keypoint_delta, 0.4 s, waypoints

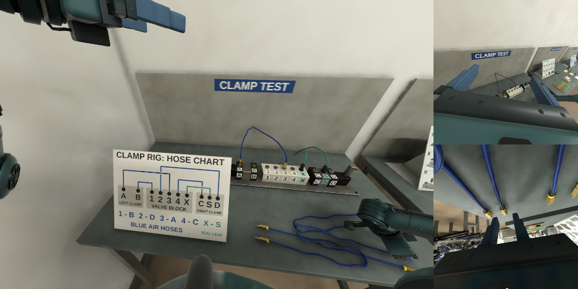R 588 540 177, 69 70 -20, 27 1 96, 30. L -103 -23 317, 66 18 73, 74 3 -67, 110. Base. Camera 578, 0 58 81, 100 0 0

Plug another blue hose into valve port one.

R511524496501500502501500502 L500500500 B500500500
